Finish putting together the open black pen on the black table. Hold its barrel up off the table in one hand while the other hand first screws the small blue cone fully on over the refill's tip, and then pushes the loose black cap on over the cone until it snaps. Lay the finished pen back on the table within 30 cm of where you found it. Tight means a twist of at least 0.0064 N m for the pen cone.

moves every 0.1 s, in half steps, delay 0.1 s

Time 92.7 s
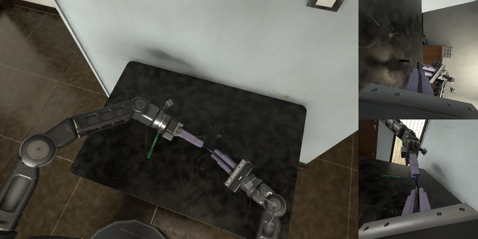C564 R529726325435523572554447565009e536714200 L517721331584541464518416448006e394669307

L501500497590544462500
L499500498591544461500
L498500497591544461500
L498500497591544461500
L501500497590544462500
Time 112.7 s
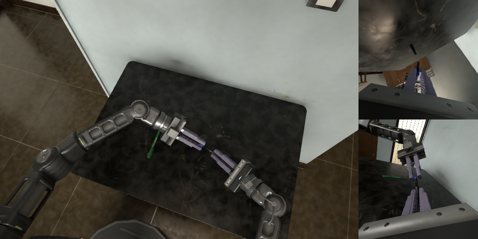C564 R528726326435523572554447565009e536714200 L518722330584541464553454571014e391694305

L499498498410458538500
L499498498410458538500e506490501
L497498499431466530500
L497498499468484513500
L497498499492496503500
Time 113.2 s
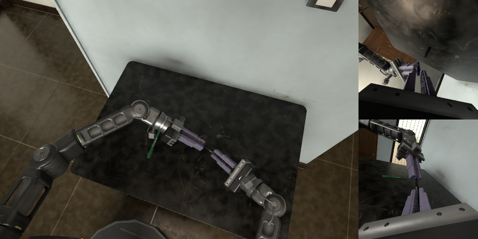C564 R528726326435523572554447565009e536714200 L518722331584541465523531592014e391691306

hold
L496498498500500500496
hold
L497498499
hold
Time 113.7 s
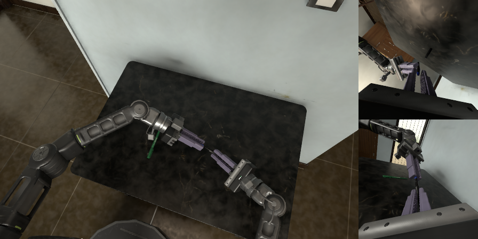C564 R528726326435523572554447565009e536714200 L518722331584541464523533592013e391691306

hold
L499498498500500500497
hold
hold
L496498498522510490500
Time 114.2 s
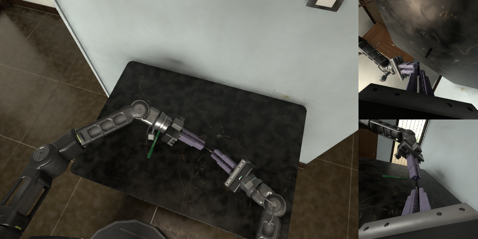C564 R528726326435523572554447565009e536714200 L518722331584541464523533592008e391691306

L496498498559528474497
L497498499582540464506
L499498498590544462500
L499496498591544461500
L498498497591544461500e507520493
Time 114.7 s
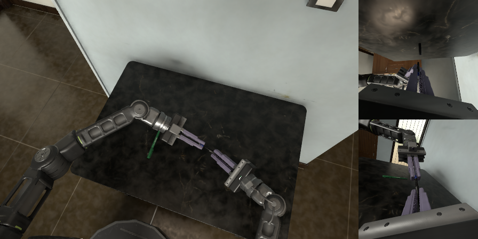C564 R528726325435523572554447565009e536714200 L518722331584541464552456573008e392694305

L497498499591544461500
L497498499590544462500
L499498498569532470500
L498498497533514484500
hold
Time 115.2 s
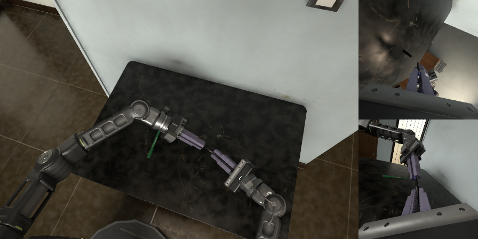C564 R528726325435523572554447566009e536714200 L518721330584540465547412511008e392697304

hold
hold
L499498498500502500514
hold
L497498499500500500500
L496498498
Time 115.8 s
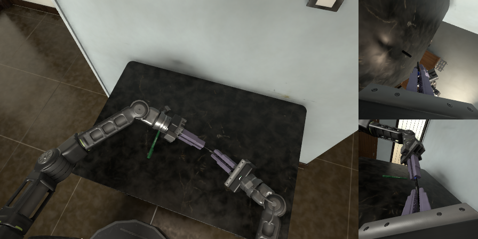C564 R528726325435523572554447565009e536714200 L518722331584540464547412510007e393697304

hold
hold
L492494503
L483490506
L467482512
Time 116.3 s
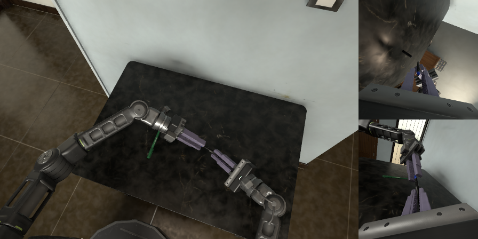C564 R528726326435523572554447565009e536714200 L517721331584540464547412510021e391696305

L450476518e468500506
R499496498 L448474519
R501494494500502500500 L458480515
R509490487497506499500 L477488508504500502500
R515486479496508500500 L494498499508502505500
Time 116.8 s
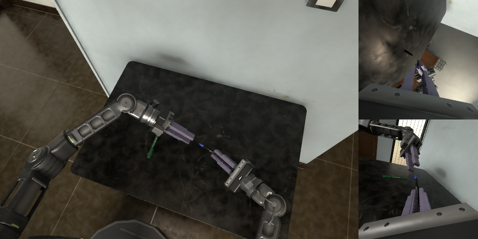C564 R529725325436523573555447565009e536714198 L506716336584541465547412510021e383695306

R519482474494510502500 L506508491516502506503
R522478472492512503500 L516514488524500511500
R521476470492512503500 L518516484527500513504
R523476469492512503500 L520518483530502514500
R523476469492512503500 L521518484532502513500
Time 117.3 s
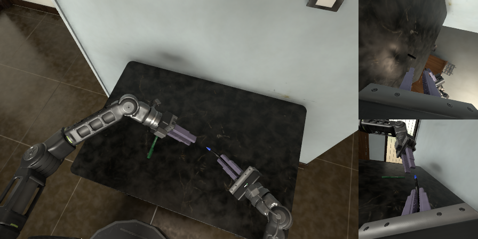C564 R535720317443527578562453562009e537710187 L509719333579555473555417492025e384690307

R523476469492512503500 L522516486533502515500e513476501
R521476470492512503500 L519516485533502515503e518474503
R523476469492512503500 L519518485531502516500e520464502
R523478469492512503500 L519518485531502516500
R523478469492512503500 L519518485531502516500
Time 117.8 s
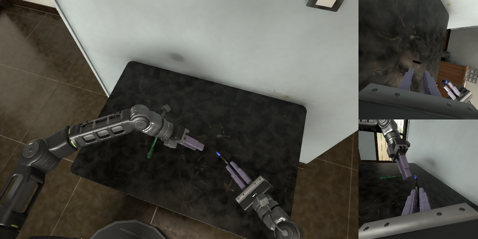C564 R542714309452532582571459558009e537704177 L516725329570571491565432467028e389681308

R523478469492512503500 L519516485532500513503
R523476469492512503500 L519514485532500513500
R521476470492512503500 L520514487531502516500
R523478469492512503500 L519514488531502516500
R523478469494510502500 L517514486532502513500e545476485
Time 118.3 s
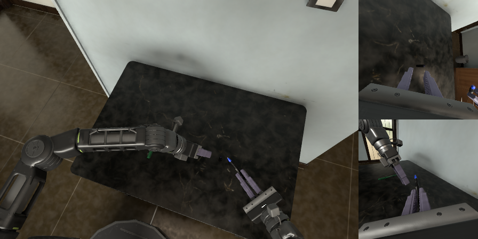C564 R549708301461538584578466552009e537697169 L522730325559580513573455448031e399670306

R523476469494512502500 L519514485532502513500e548480482
R523476469492512503500 L520514487531500516504e556484476
R523476469492512503500 L519512488531500516500e557486473
R523478469491512501500 L517512486530502514500e556488472
R519480471491512501500 L517510486530502514500e553490468
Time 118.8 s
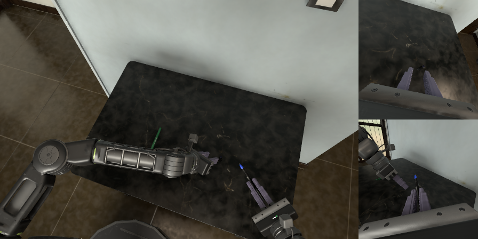C564 R556702292470543585585471544009e535689161 L528734322548580537576483438031e413666300

R515482476494508502500 L515508490525500510500e544496472
R511486481497506502500 L509504492519500507500e532504480
R505492490498504501500 L504500495510500505500e517500486
hold
hold
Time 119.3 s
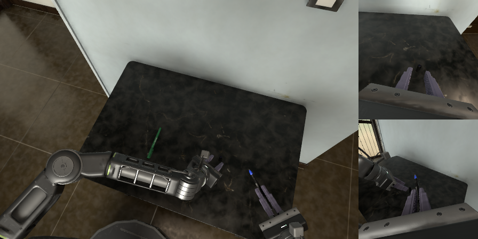C564 R560699287475547585588474540009e534685158 L532736320542576550576500435035e421665295

hold
hold
L505510504
L511522514
L518532521
L523538525
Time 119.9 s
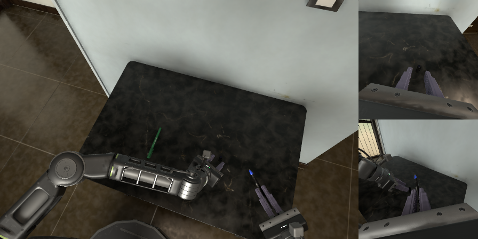C564 R560699287475547585588474540009e534685158 L534739322542576550576500436035e423669293

L521534522
L514526517
L508514509
L503508505
hold
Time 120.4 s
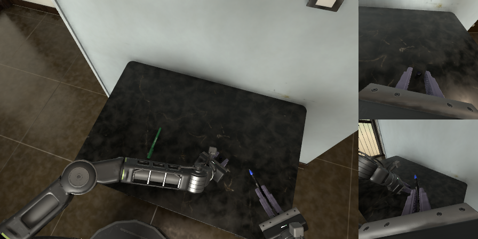C564 R560699287475547585588474540009e534685158 L539747327542576550576500436035e428674289

L497498499502500499500
hold
L497498499
L497498499500500500465
hold
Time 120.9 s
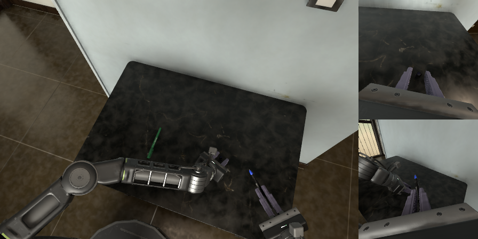C564 R560699287475547585588474540009e534685158 L539748327542575550576500436035e428674289

hold
hold
hold
hold
hold
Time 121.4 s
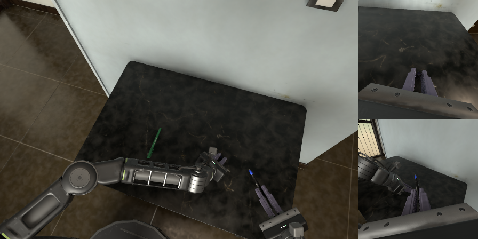C564 R560699287475547585588474540009e534685158 L539748327542575550576500435014e428674289

hold
L499496498
L499486498e497500502
L497472499499500498500e494496506
L499458498493500497500
L500448496490498495500
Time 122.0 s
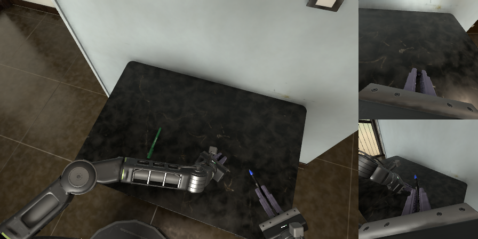C564 R560699287475547585588474540009e534685159 L539744327543576550576499435013e426672291

L502450489481496493500
L504454488473494491500
L506458487468494487500
L506460487467494485500
L506460487466494488500
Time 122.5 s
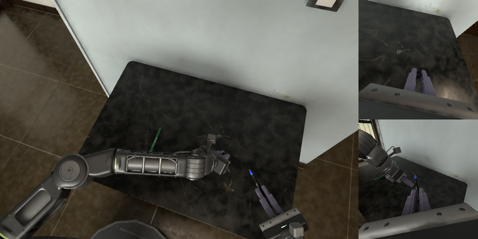C564 R560699287475547585588474540009e534685158 L540731325548581534578478442013e423668293

L506460487466494488500e495506503
L508460486467494485500e494512506
L506458487467494485500
L505458485466494488500
L505458485466494488500
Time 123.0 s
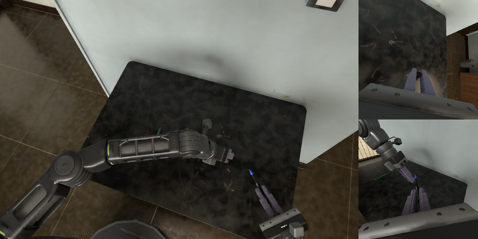C564 R560699287475547585588474540009e534685158 L542720321556582510577452458013e422670294

L508456486468494487500
L506456487468494487500
L506456487467494485500
L506456487467494485500
L506456487466494488500
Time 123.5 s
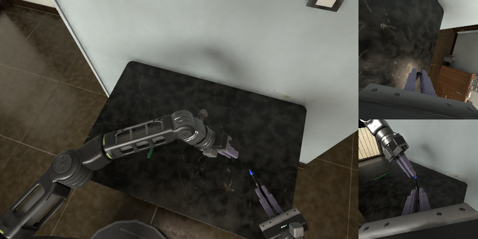C564 R560699287475547585588474540009e534685158 L545709318566574488572433482013e421670295

L506456487466494488500
L508458486468494487500
L506464484472494489500
L509474477480496491500
L513488473487498494500
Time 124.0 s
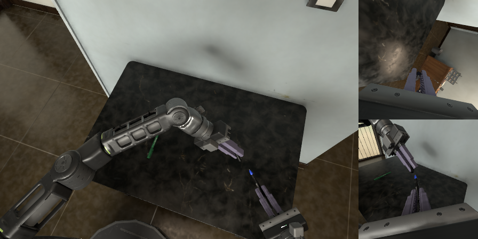C564 R560699287475547585588474540009e534685158 L548698314575561472565424507013e422671294

Re501502502 L510498475493498497500e503516498
L507500481
L501498490
L498500494
hold
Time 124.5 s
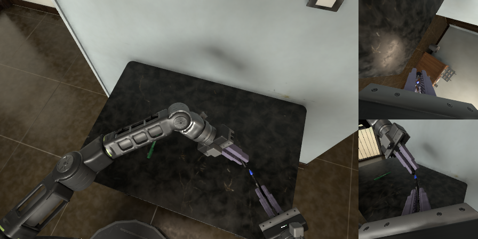C564 R560699287475547585588474540009e534685158 L550698309576558471563423511013e423673294

hold
L504492500502506503500
L508486495502512503500
L506488487502510503500
L501492490501506502500e549468440
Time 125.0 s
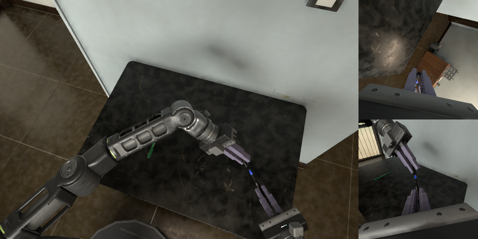C564 R560699287475547585588474540009e534685158 L552696308573560467565424507013e432668285

Le536478456
hold
hold
hold
hold
hold
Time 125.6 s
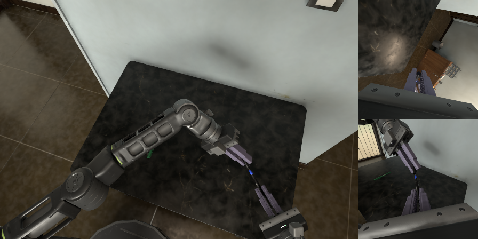C564 R560699287475547585588474540009e534685159 L552696308572560466565425505013e436665280

L499498503502494499500e468522542
L496498498501488497500
L491498496497486495500
L491498494496486493500
L494498494498486494500
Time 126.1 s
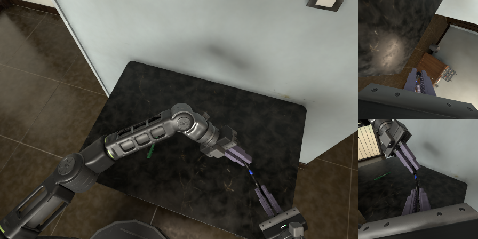C564 R560699287475547585588474540009e534685159 L552696308577558473562423512013e422672294

L495498496498488494500
hold
hold
hold
L498498494
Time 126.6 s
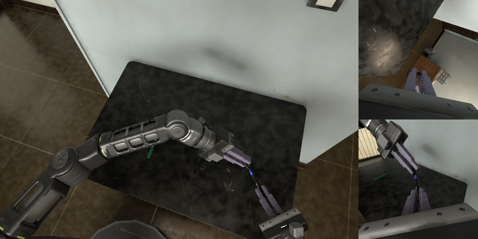C564 R560699287475547585588474540009e534685159 L552696307580555476559421516013e418674297

L502498492500498500500
L504500488
L505502485
L502504485
L499502484
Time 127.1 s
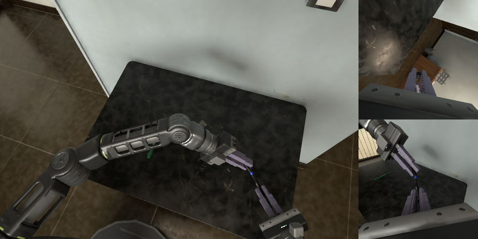C564 R560699287475547585588474540009e534685159 L553697304580555477559421517013e418674297

L499500487
L501500490
R500496500500502500500 L502500492
L502498496
L502496499
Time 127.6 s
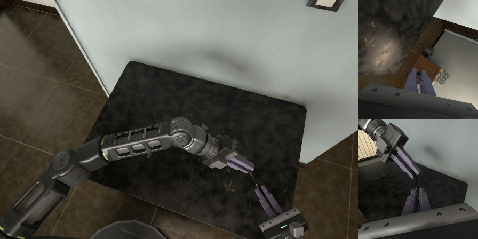C564 R560699287475547585588474540009e534685159 L554697302580555477559421517013e419674297

L500496500
L503496501
L503496501
L502498499500504500500
L501500494501510502500
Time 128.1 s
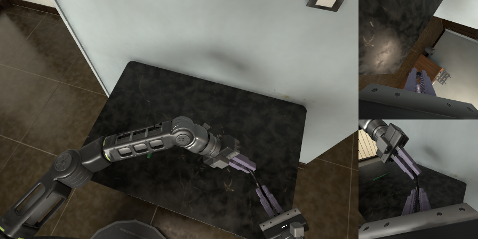C564 R561699287476547585588474539009e534685158 L555697303579556475560422516013e421674295

L499500491502510503500
L499500491502510503500
L497498495
hold
hold
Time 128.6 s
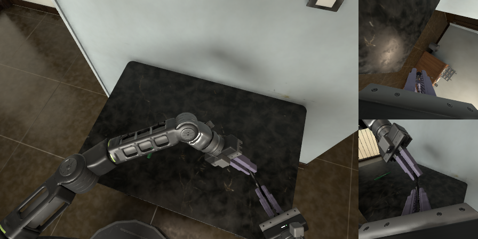C564 R560699287475547585588474540009e534685159 L556698301576558471563423511013e425672292

L497500495
L501500490
L503502486
L505502482
L505504482
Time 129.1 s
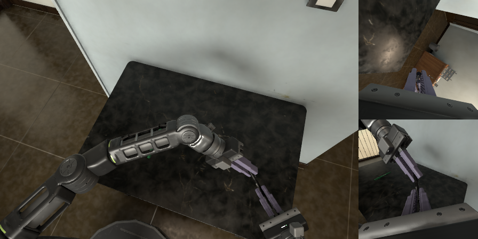C564 R560699287475547585588474540009e534685159 L557698299576558471563423511013e425673292

L506502480
L506502480
L505502478
L505502478
hold
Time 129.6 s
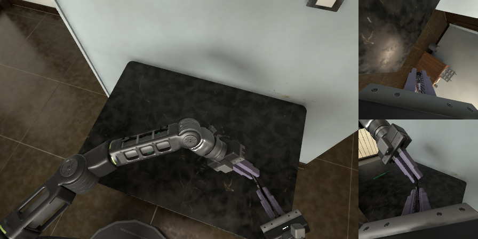C564 R561700286476548584588474540009e534684158 L558699298577558472563423511013e426673291

hold
L500500486
L499500491
L496498498
L492496503
L492496505
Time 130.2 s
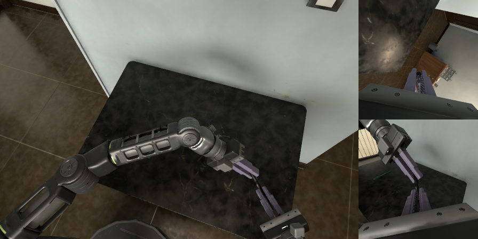C564 R560699287476548585588474540009e534685158 L557698299576558471563423511013e425673292

L492496505
hold
hold
hold
L497496502500500500517
hold
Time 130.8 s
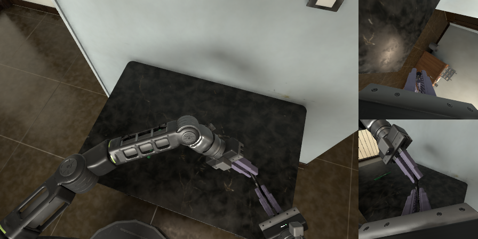C564 R560699287475547585588474540009e534685159 L556698299576558471563423511013e425672292

hold
hold
hold
hold
L496498498
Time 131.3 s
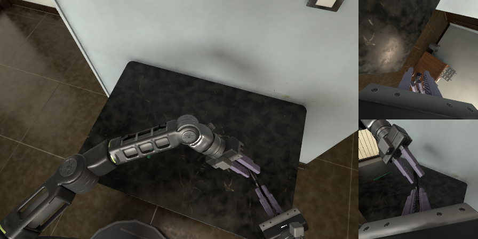C564 R560699287475547585588474540009e534685159 L556698300576558471563423511030e425672292

Le507506496
L491494501
L482486505
L464474511
L449462516e460498530
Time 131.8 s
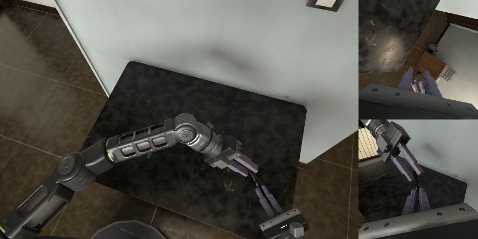C564 R560699287475547585588474540009e534685159 L553695301576558471563423511030e421672295

R495500503 L436452522
R493504512 L430444524
R488512526496500500500 L425442524
R482524550492498503500 L425442524
R474534571492498503500 L428444525e455484519
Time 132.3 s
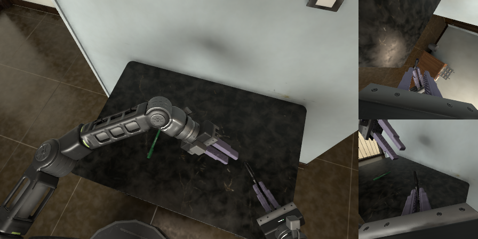C564 R558702294474549583588476542009e537684163 L534681308576558471563423511030e405668304

R472542582489498502500 L431446522500502500500e458486515
R470544588489498502500 L444456517e469486510
R470544590489500502500 L462470510
R469544589489500502500 L479482504
R469542589489498502500 L491492501
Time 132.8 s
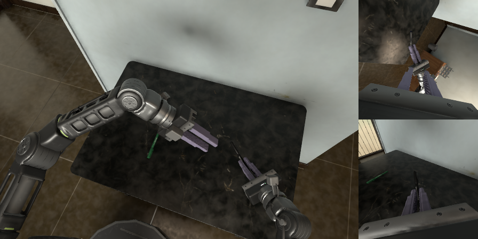C564 R550715318470557577587484546009e545682185 L521671313576558471563423511030e396665306

R472544589489498502500
R470544590489500502500
R469544589488500500500
R469542589487500501500
R469542589488500503500
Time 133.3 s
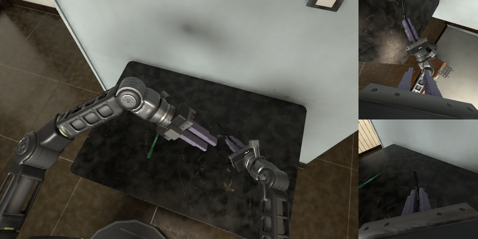C564 R542728344467564569587492549009e546682214 L521671313576558471563423510030e396665306

R470544590489498502500
R470546588491498501500
R470546583489500502500
R476546567491500501500
R482548547496500500500
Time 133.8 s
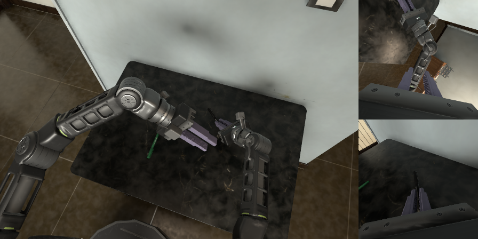C564 R535741367464570562586499552009e532686244 L521671313576558471563423511030e396665306

R490546525497500499500
R495536510
R497524499
R498512497
hold
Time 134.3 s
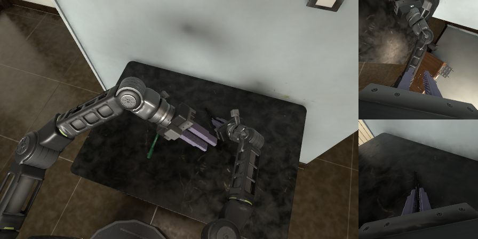C564 R534750370464571561586500552009e526690251 L521671313576558471563423510030e396665306

R497498499
hold
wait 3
R498498497
hold
R498498497
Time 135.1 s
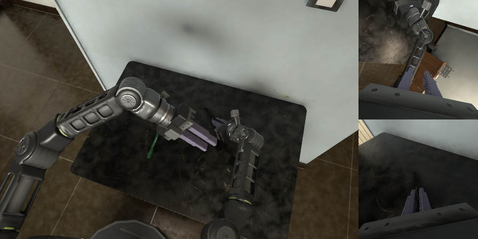C564 R534750370464570561586500552009e526690251 L521671313576558471563423510030e396665306

R498498497
hold
hold
R496498498500500500521
hold
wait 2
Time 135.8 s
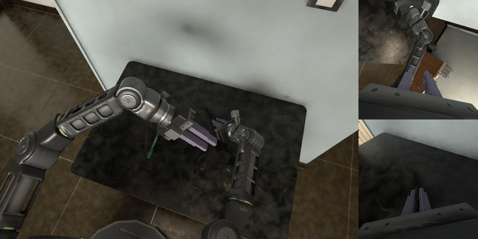C564 R534750370463570561586500552016e526690251 L521671313576558471563423510030e396665306

hold
hold
R498494497
R500488496
R501478494
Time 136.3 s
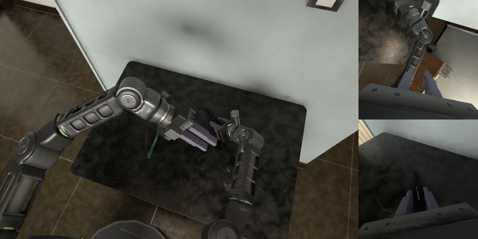C564 R534750370463570561586500552030e527690250 L521671313576558471563423510030e396665306

R506462487
R509450477
R514442470
R516442466
R513454473
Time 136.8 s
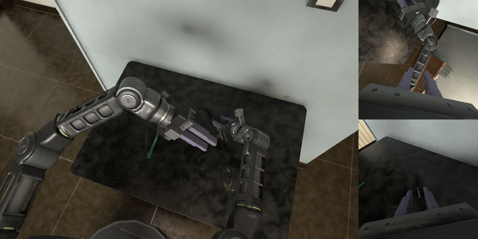C564 R537738365464570561586499551030e534684242 L521671313576558471563423510030e396665306

R509470480
R502484489
hold
hold
hold
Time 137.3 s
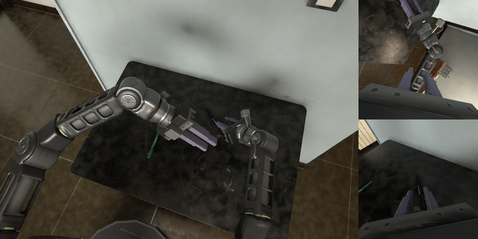C564 R539733361464570561586500552030e536682239 L521671313576558471563423510030e396665306

hold
hold
hold
hold
hold
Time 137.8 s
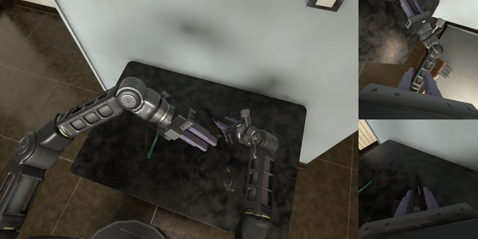C564 R539733361463570561586500552030e536682240 L521671313576558471563423510030e396665306

hold
hold
hold
hold
hold
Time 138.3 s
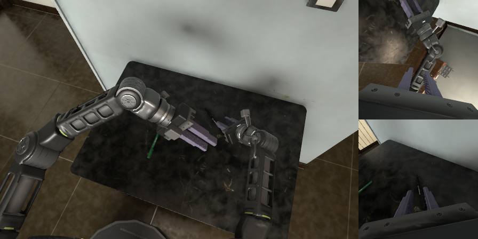C564 R539733361463570561586500552030e536682240 L521671313576558471563423510030e396665306

done
